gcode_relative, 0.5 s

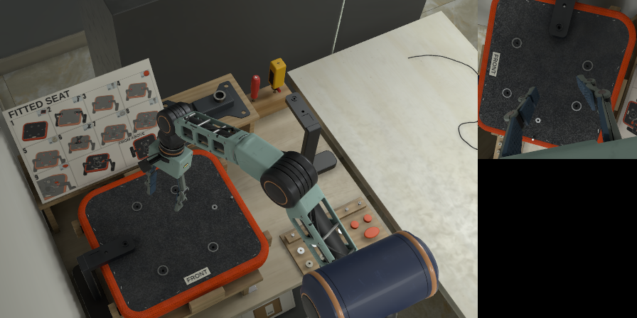R 556 260 343, -11 21 -97, 88 48 0, 78. Base. Camera -265 526 1865, 46 -27 -84, -47 -88 3

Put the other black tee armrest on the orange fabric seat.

G91 G1 X18.0 Y-117.0 Z8.6 A-4.6 B-2.5 C13.7 S77.6
